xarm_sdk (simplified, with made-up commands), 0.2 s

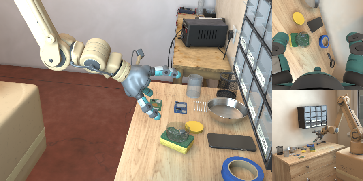R 72 -601 193, 21 -81 -55, -76 -49 42, 130, tips 0 -75 120, 65 38 120, -65 38 120. Camera -682 -632 615, 87 11 -48, 15 -99 4
arm.set_servo_cartesian([72.5, -600.7, 192.6, 142.7, -45.9, -28.5])
arm.set_gripper_position(833)
arm.move_thumb(0.0, -75.5, 119.7)
arm.move_index(65.4, 37.7, 120.0)
arm.move_middle(-65.4, 37.8, 119.7)

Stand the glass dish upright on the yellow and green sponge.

finish()
